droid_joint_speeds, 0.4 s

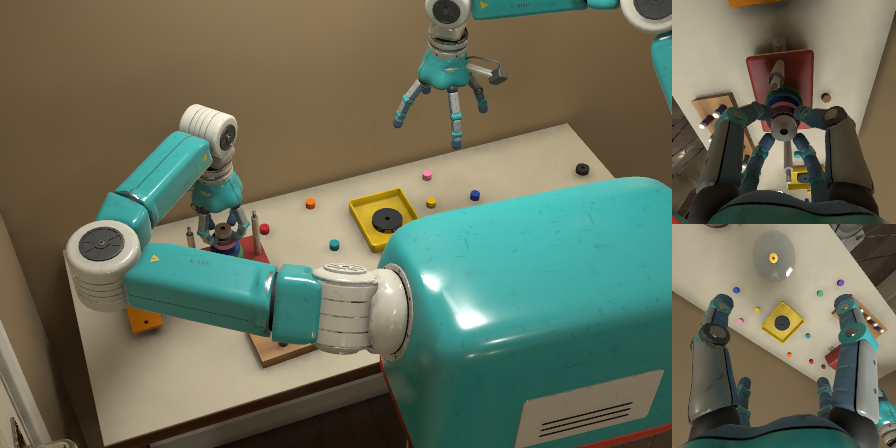R joints 143 24 -118 80 -27 71 146, 418 11 306, 0 0 -100, 0 100 0, 126, tips 0 -73 123, 72 0 123, 0 72 123, -72 0 123. L joints 57 83 -50 112 -87 91 87, 416 387 141, 0 -1 -100, 71 70 -1, 35, tips 0 24 123, 24 0 123, 0 -24 124, -24 0 123. Torso joints 408. Base. Camera -665 475 1230, 68 -18 -71, -26 -97 0

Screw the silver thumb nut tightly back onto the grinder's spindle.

[0.00, 0.00, 0.00, 0.00, 0.00, 0.00, 0.00, 0.00, 0.000, 0.000, 0.000, 0.000, 0.000, 0.000, 0.000, 0.000, 0.000, 0.000, 0.000, 0.000, 0.07, 0.03, -0.10, 0.00, 0.02, -0.04, 2.18, 0.80, 0.000, -0.014, 0.000, -0.010, 0.000, 0.000, 0.000, 0.013, 0.000, 0.012, 0.000, 0.000, 0.000, 0.000, 0.000, 0.000]
